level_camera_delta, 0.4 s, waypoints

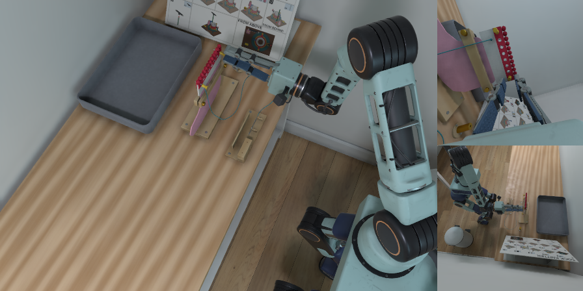R 14 858 694, -90 -10 43, 9 -100 -5, 25. Base. Camera 1825, -2 89 45, 100 3 0

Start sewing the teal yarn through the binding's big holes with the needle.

R527503481488492480500 B500500500
